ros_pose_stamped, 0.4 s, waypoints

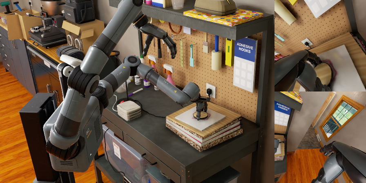R 430 81 624, 0 0 -100, 100 0 0, 96, tips 17 -13 122, 29 106 123, 6 107 125, -18 107 121. L 583 473 119, 0 1 -100, -27 -96 -1, 71, tips 16 -5 124, 28 -91 125, 6 -93 124, -16 -87 121. Camera 645 -1254 1115, -21 88 -44, 98 19 -8
right_pose: {position: {x: 0.4305, y: 0.0810, z: 0.6239}, orientation: {x: -0.707, y: -0.707, z: 0.000, w: 0.000}}
right_gripper: {position: 0.0960}
right_thumb: {thumb_x: 0.0168, thumb_y: -0.0127, thumb_z: 0.1219}
right_index: {index_x: 0.0291, index_y: 0.1060, index_z: 0.1235}
right_middle: {middle_x: 0.0056, middle_y: 0.1070, middle_z: 0.1246}
right_ring: {ring_x: -0.0180, ring_y: 0.1068, ring_z: 0.1211}
left_pose: {position: {x: 0.5834, y: 0.4734, z: 0.1193}, orientation: {x: -0.991, y: 0.137, z: 0.001, w: 0.003}}
left_gripper: {position: 0.0709}
left_thumb: {thumb_x: 0.0162, thumb_y: -0.0049, thumb_z: 0.1239}
left_index: {index_x: 0.0276, index_y: -0.0912, index_z: 0.1247}
left_middle: {middle_x: 0.0056, middle_y: -0.0935, middle_z: 0.1243}
left_ring: {ring_x: -0.0162, ring_y: -0.0869, ring_z: 0.1212}

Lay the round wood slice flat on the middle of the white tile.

right_pose: {position: {x: 0.4308, y: 0.0811, z: 0.6237}, orientation: {x: -0.707, y: -0.707, z: 0.000, w: 0.000}}
left_pose: {position: {x: 0.5830, y: 0.4738, z: 0.1188}, orientation: {x: -0.991, y: 0.137, z: 0.001, w: 0.003}}
left_gripper: {position: 0.0741}
left_thumb: {thumb_x: 0.0162, thumb_y: -0.0035, thumb_z: 0.1238}
left_index: {index_x: 0.0276, index_y: -0.0922, index_z: 0.1248}
left_middle: {middle_x: 0.0056, middle_y: -0.0945, middle_z: 0.1243}
left_ring: {ring_x: -0.0162, ring_y: -0.0894, ring_z: 0.1212}
